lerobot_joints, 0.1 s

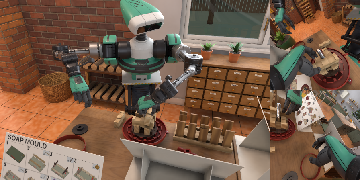R joints 114 79 -92 109 97 -65 1, 506 -298 1051, 1 0 -100, 87 50 1, 36, tips 15 21 124, 24 72 126, 6 72 125, -10 40 66, -21 39 60. L joints 101 13 -90 52 131 -91 -67, 524 -1 992, -21 7 -97, 35 94 -1, 37, tips 15 -21 124, 24 -72 125, 7 -73 125, -10 -41 65, -22 -39 59. Torso joints 233. Base. Camera 1321 -72 1598, -86 2 -51, 3 100 -2
{"right_j1.pos": 114.0, "right_j2.pos": 78.9, "right_j3.pos": -92.0, "right_j4.pos": 108.9, "right_j5.pos": 96.9, "right_j6.pos": -64.5, "right_j7.pos": 1.0, "right_grip.pos": 37, "right_thumb_x.pos": 15.1, "right_thumb_y.pos": 21.4, "right_thumb_z.pos": 124.5, "right_index_x.pos": 23.7, "right_index_y.pos": 72.3, "right_index_z.pos": 125.9, "right_middle_x.pos": 6.0, "right_middle_y.pos": 72.3, "right_middle_z.pos": 125.1, "right_ring_x.pos": -9.8, "right_ring_y.pos": 39.9, "right_ring_z.pos": 65.9, "right_little_x.pos": -21.5, "right_little_y.pos": 38.9, "right_little_z.pos": 59.6, "left_j1.pos": 100.6, "left_j2.pos": 13.3, "left_j3.pos": -89.7, "left_j4.pos": 51.5, "left_j5.pos": 131.0, "left_j6.pos": -90.7, "left_j7.pos": -66.7, "left_grip.pos": 38, "left_thumb_x.pos": 15.4, "left_thumb_y.pos": -20.8, "left_thumb_z.pos": 124.4, "left_index_x.pos": 24.0, "left_index_y.pos": -72.0, "left_index_z.pos": 125.4, "left_middle_x.pos": 6.7, "left_middle_y.pos": -72.8, "left_middle_z.pos": 125.5, "left_ring_x.pos": -9.9, "left_ring_y.pos": -40.7, "left_ring_z.pos": 65.2, "left_little_x.pos": -21.7, "left_little_y.pos": -39.3, "left_little_z.pos": 58.6, "t1.pos": 232.8, "forward.pos": 0.0, "left.pos": 0.0, "turn_left.pos": 0.0}

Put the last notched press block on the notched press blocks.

{"right_j1.pos": 114.1, "right_j2.pos": 79.0, "right_j3.pos": -91.9, "right_j4.pos": 108.9, "right_j5.pos": 97.0, "right_j6.pos": -64.6, "right_j7.pos": 0.9, "right_grip.pos": 37, "right_thumb_x.pos": 15.4, "right_thumb_y.pos": 20.6, "right_thumb_z.pos": 124.5, "right_index_x.pos": 23.7, "right_index_y.pos": 72.3, "right_index_z.pos": 125.8, "right_middle_x.pos": 5.9, "right_middle_y.pos": 71.6, "right_middle_z.pos": 125.0, "right_ring_x.pos": -9.9, "right_ring_y.pos": 40.6, "right_ring_z.pos": 65.3, "right_little_x.pos": -21.0, "right_little_y.pos": 39.2, "right_little_z.pos": 59.7, "left_j1.pos": 102.2, "left_j2.pos": 10.0, "left_j3.pos": -91.3, "left_j4.pos": 52.7, "left_j5.pos": 132.7, "left_j6.pos": -87.4, "left_j7.pos": -63.7, "left_grip.pos": 38, "left_thumb_x.pos": 15.6, "left_thumb_y.pos": -20.5, "left_thumb_z.pos": 124.4, "left_index_x.pos": 24.0, "left_index_y.pos": -72.1, "left_index_z.pos": 125.4, "left_middle_x.pos": 6.7, "left_middle_y.pos": -72.9, "left_middle_z.pos": 125.4, "left_ring_x.pos": -10.0, "left_ring_y.pos": -40.7, "left_ring_z.pos": 65.9, "left_little_x.pos": -21.5, "left_little_y.pos": -39.4, "left_little_z.pos": 58.6, "t1.pos": 232.4, "forward.pos": 0.0, "left.pos": 0.1, "turn_left.pos": 0.0}
